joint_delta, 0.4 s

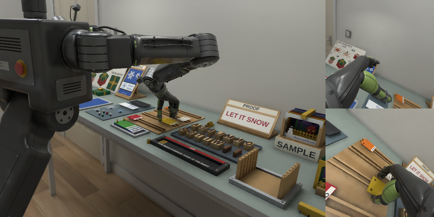R joints 93 42 -119 113 -139 69 -76, 496 -187 852, 1 -1 -100, 97 -26 1, 61, tips 15 9 125, 24 84 126, 7 85 125, -10 40 66, -21 39 60. L joints 42 29 -8 135 34 -88 79, 495 151 1175, 51 -69 -51, -86 -43 -26, 96, tips 15 12 123, 21 -106 124, 4 -106 125, -13 -107 122, -28 -104 102. Torso joints 412. Base. Camera -461 -714 1229, 83 48 -30, 51 -86 4

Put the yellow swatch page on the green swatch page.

R487494498492489499511501t500500500i500500500m500500500r500500500l500500500
